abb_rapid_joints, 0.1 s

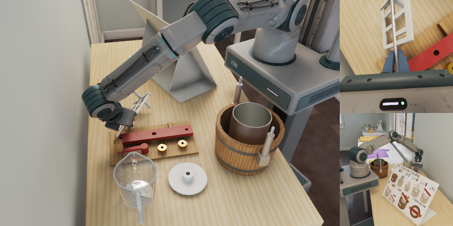R joints -18 72 -31 63 8 75 134, 622 -49 58, -41 -37 -83, -68 73 0, 9. Torso joints 595. Base. Camera 839 640 724, -36 -66 -66, -87 49 0
MoveAbsJ [-18.1,72.4,-30.7,63.2,7.8,74.5,133.9], vmax, fine, tool0;
g_MoveTo 8.9;
Set_torso [594.6];
Set_base [0.0,0.0,0.0];

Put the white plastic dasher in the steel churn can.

MoveAbsJ [-17.1,66.6,-29.3,66.2,7.2,75.3,127.1], vmax, fine, tool0;
g_MoveTo 0.0;
